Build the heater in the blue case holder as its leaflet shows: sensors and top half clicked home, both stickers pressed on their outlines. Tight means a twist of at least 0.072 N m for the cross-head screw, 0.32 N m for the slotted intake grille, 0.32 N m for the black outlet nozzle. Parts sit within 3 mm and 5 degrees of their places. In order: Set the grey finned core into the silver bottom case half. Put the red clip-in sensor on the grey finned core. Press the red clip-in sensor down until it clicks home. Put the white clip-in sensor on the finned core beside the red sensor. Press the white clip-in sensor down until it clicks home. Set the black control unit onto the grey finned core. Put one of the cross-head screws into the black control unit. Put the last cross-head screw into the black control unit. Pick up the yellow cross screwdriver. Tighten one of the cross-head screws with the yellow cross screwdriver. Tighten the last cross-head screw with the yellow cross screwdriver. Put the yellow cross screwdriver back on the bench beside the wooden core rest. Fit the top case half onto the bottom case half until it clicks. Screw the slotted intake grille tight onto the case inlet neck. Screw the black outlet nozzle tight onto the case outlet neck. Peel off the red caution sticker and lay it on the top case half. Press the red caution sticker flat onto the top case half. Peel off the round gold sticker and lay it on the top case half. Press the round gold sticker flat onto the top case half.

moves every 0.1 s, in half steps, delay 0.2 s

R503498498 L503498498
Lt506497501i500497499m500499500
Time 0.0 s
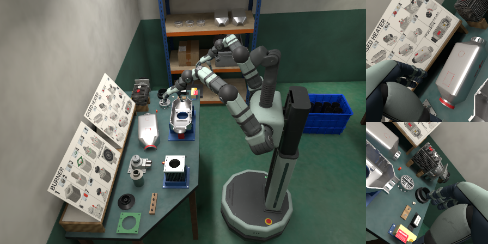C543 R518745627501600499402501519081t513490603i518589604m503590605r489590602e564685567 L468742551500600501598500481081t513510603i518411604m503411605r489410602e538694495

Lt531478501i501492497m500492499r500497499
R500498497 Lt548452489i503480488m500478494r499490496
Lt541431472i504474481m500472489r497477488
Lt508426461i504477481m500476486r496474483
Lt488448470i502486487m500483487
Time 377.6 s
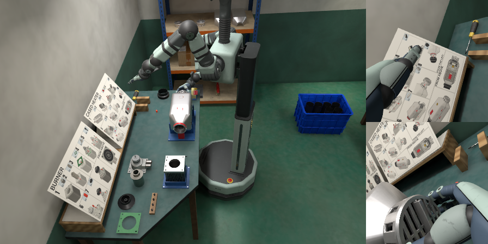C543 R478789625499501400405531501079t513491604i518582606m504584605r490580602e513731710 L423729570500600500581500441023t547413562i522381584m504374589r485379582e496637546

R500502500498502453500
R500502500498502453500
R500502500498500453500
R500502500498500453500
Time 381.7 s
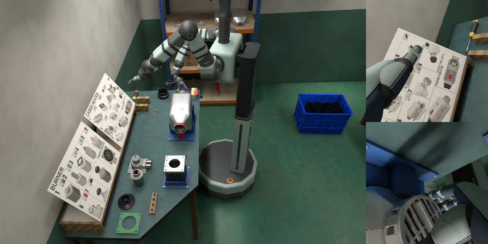C543 R478792625495494400566575492081t509490603i520585606m505587605r490584602e501716702 L423729569500600500581500441023t547413562i522381584m504374589r485379582e497637546

Rt501495498i499507498m499507498r500508499
Rt503492496i499511495m499509496r500512497
Rt501492496i499510494m499509495r500511495
Rt500495497i499507496m499505497
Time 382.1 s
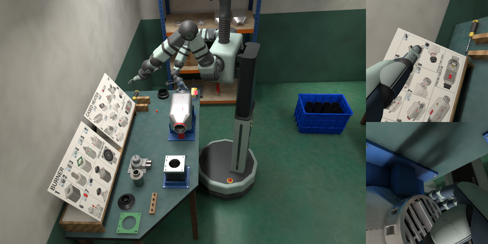C543 R478792625495494400566574492081t510485601i519591603m504594603r490592601e501717702 L423729569500600500581500441023t547413562i522381584m504374589r485379582e497637546

Rt502498499i500504497
Ri500503497
Ri500503497
Rt499500500i500503497
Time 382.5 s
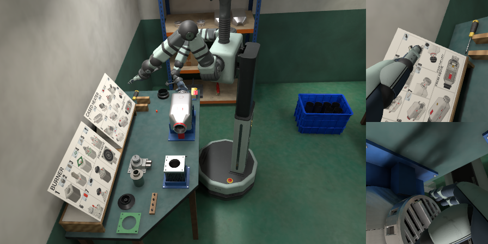C543 R478792625495494400567574492081t512481599i518594602m503599600r490599597e501717702 L423729569500600500581500441023t547413562i522381584m504374589r485379582e497637546

Rt500500499i500503497r499500500
Ri500503497
Rt501500500i500503497
Ri500503497
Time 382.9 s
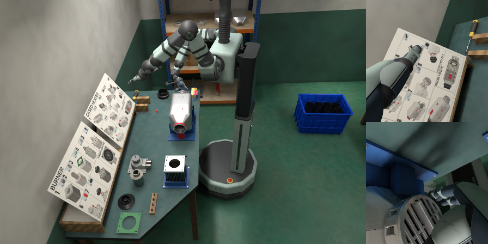C543 R478792625495494400567574492081t512481598i518594602m503599600r489599597e501717702 L423729569500600500581500441023t547413562i522381584m504374589r485379582e497637546

Ri500503497
Ri500503497
Ri500503497
Ri500503497
Ri500503497
Ri500503497
Ri501503497
R504498502i501503497
Ri501503497
Ri500503497
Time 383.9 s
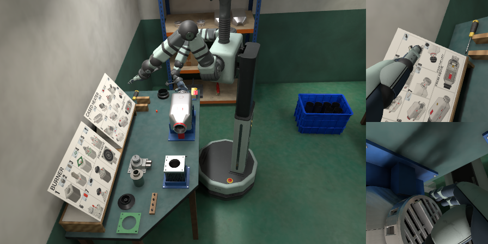C543 R478792625495494400567574492081t513481599i517594602m503599600r489599597e501717702 L423729569500600500581500441023t547413562i522381584m504374589r485379582e497637546

R503500500i500503497
Ri500503497
R502496509i500503497
R503490526i500503497
R504482538i500503497
R504474538i500503497
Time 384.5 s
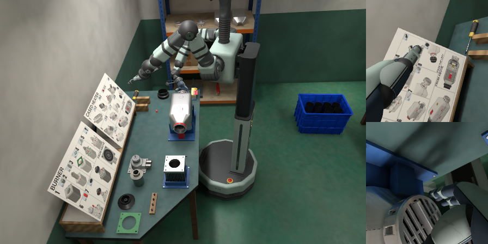C543 R478792626495494400567574492081t513481599i517594602m503599600r489599597e502716704 L423729569500600500581500441023t547413562i522381584m504374589r485379582e497637546

R505476526i500503497
R504486512i500503497
Ri500503497
Ri501503497
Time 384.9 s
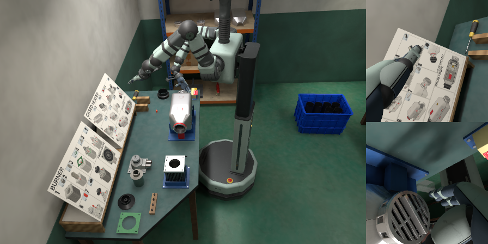C543 R479788633495494400566574492081t513481599i517594602m503599600r489599597e504711707 L423729570500600500581500441023t547413562i522381584m504374589r485379582e497637546

Ri501503497
Ri500503497 Lt503502501i500498498m500500499
Ri500503497 Lt519518508i499500500m500499498
Ri500503497 Lt524546522i497505503m500506502r501502501
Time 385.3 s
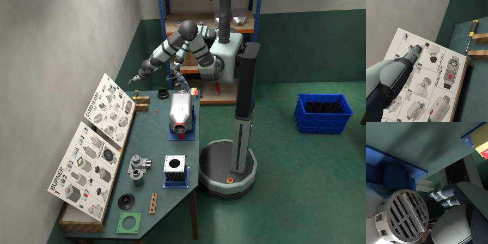C543 R479787633495494400567574492081t513481599i518594602m503599600r489599597e504711707 L423729569500600500581500441023t548413562i522381584m504374590r485379582e497637546

Ri500503497 Lt506573531i496508506m500508500r503507504
Ri500503497 Lt469587526i497505504m500513502r504508504
Ri500503497 Lt446573509i498504503m500506498r503504502
Ri501503497 Lt455545496m500502498r501503501
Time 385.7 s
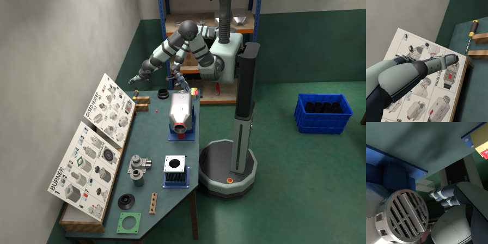C543 R479787633495494400567574492081t513481599i517594602m503599600r489599597e504711707 L423729569500600500581500441081t560484596i518387588m504385593r488385586e497637546

Ri501503497 Lt475519493m500500498r500502501
Ri500503497 Lt491509494m500502499r500502501
Ri500503497 Lt496505495
Ri500503497 Lt498503496
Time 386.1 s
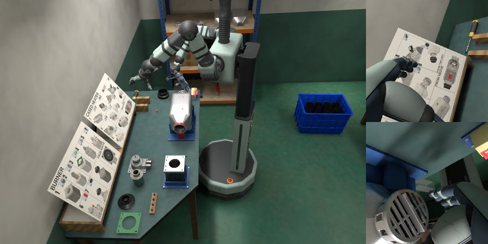C543 R479787633495494400567574492081t513481599i518594602m503599600r489599597e504711707 L423729569500600500581500441081t515528593i518390590m504388591r489388587e497637546

R502496503501498502500i500503497 L504502505t499499501i500504503m500502502r500502502
R501484520506488511500i500503497 L508518529500506500500t500494504i500507505m500505504r500506505
R499470541512478521500i500503497 L513536558500510500500t500491507i500510507m500509507r500509507
R499460560518470532500i500503497 L516552582500514500500t500490507i500510508m500510508r500510507
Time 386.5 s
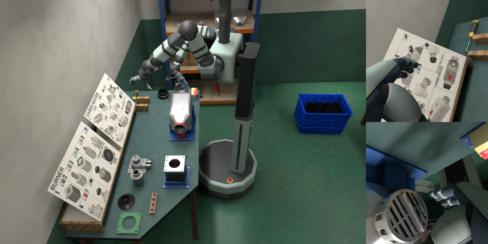C543 R479786635499496400564577496081t513481599i517594602m503599600r489599597e503709707 L423731572500600500580500440081t513529592i517393593m504391593r489391590e495637547

R501452568520464538500i501503497 L520562596500518500500i500510507m500511508r500511507
R500448571521462539500i501503497 L521564601500518500500t500495502i500505503m500505503r500505503
R502446570521460539500i500503497 L521564601501518502500t500496502i500505502m500505503r500505503
R502446570522460541500i500503497 L523564599501518502500t500499501i500503501m500502500
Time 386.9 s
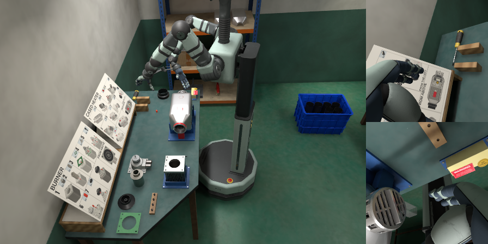C543 R479777649522513403540589521081t513481599i518594602m503599600r489599597e502687703 L426744591501600500572499431081t513519599i517405601m504403602r489403598e485641557

R502446570522460541500i500503497 L523564599501518502500t500505497i500503501m500503501
R503448569523460538500i500503497 L521564601501518502500t500503498i501500500
R503448569523462538500i500503497 L521564601500518500500t500497501i500499500
R503448569521462539500i500503497 L521564601500518500500t500496502i500499500
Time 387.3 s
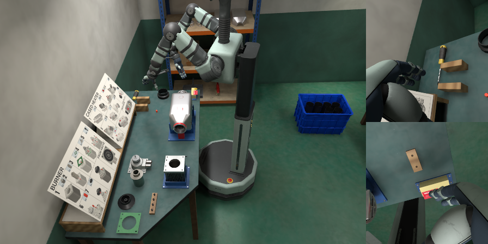C543 R480767665541538417503590543081t513481599i517594602m503599600r489599597e506666693 L431758613500600500563500422081t513520598i518408602m504406602r489406600e474650572

R505446567521460539500i500503497 L521564601501518502500t500497502
R505446567523460538500i501503497 L521564601501518502500t500500499i500501500m500499500
R505448567524462540500i501503497 L521564598500518500500t500498501i500502501m500501501
R507448566521462539500i500503497 L521564598500518500500i500499500m499500501
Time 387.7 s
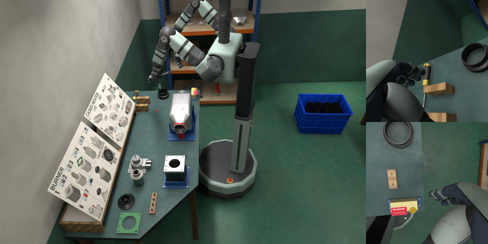C543 R480757681547563438463578551081t513481599i517594602m503599600r489599597e515651684 L435772636500600500551500414081t513516600i518407602m504406603r489406600e468662589

R507448566521460539500i500503497 L521564598501518502500i500499500
R508448568523462538500i500503497 L521566598503516500500e484588544
R508448568523462538500i500503497 L519566592503516500500e476596524
R508450565521462539500i500503497 L513564568501512502500e482592519
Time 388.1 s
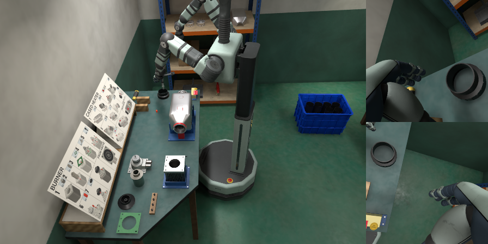C543 R481746697539584463429553547081t513481599i517594602m503599600r489599597e527641679 L439787657500600500540500408081t513514601i518407602m503406604r489406600e466679602

R508450565522462541500i500503497 L511558543501508502500e491576515
R509450567524462540500i501503497 L508534519e496546508
R511452565523462538500i501503497 Le498516501
R510458558519466534500i500503497e542498533 L500498497
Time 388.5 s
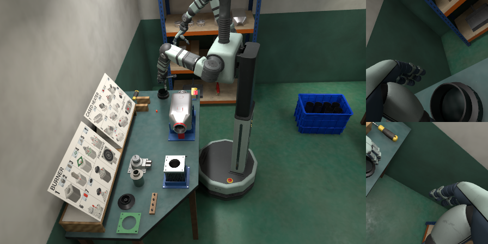C543 R481736713518597487407521529081t513481599i517595602m503599600r489599597e540637682 L441799668500600500534500406081t513514601i518407602m503406604r489406600e463694605

R509466547515472526500i500503497e518502519 L500498497500500500500
R504480525510484515500i500503497e502502509
Ri500503497e498502504
Ri500503497
